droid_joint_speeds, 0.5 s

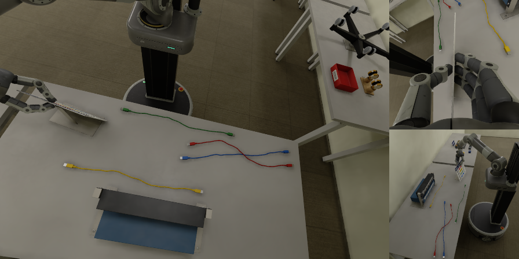R joints 36 65 -26 65 -5 132 -94, 487 -322 167, -9 77 -63, 91 -20 -37, 0, tips 0 -14 175, 30 9 177, 0 9 177, -30 9 177. Torso joints 767. Base. Camera 801 163 820, -42 12 -90, -11 98 18

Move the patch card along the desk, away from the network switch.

[0.03, 0.00, 0.03, -0.07, -0.07, 0.08, -0.01, 0.80, 0.000, -0.041, 0.004, 0.000, 0.042, 0.002, 0.000, 0.043, 0.002, 0.000, 0.042, 0.002, 0.000, 0.000, 0.000, 0.000]
